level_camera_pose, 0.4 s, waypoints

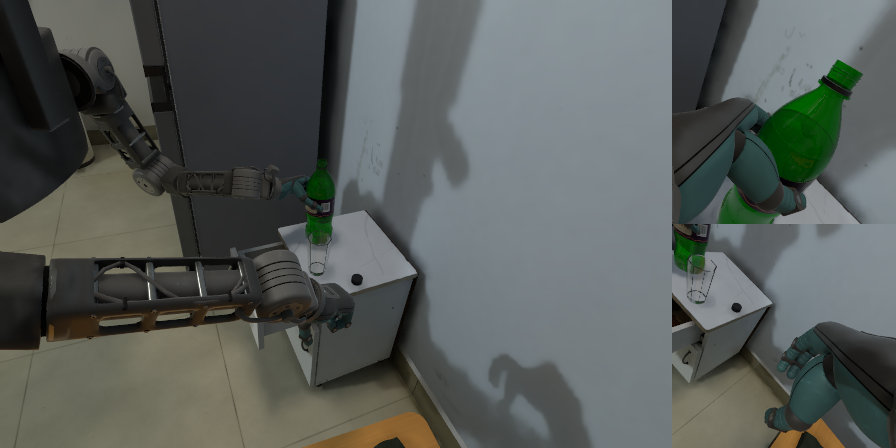R 26 563 422, 0 100 1, 74 0 68, 46, tips 15 16 124, 24 78 125, 7 77 126, -10 40 66. L 15 614 904, 87 46 -18, -19 -1 -98, 65, tips 15 -8 124, 20 -87 126, 3 -89 125, -13 -89 121. Base. Camera 766, 5 61 79, 100 -9 0
R506641355500600501574500568046t500500500i500500500m500500500r500500500 L504654476587546482481499402065t500500500i500500500m500500500r500500500 B500500500

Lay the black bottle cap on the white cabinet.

R507641356500600500574500568046 L504655476587546482480499402051t504471496i501519499m501509499r502506500
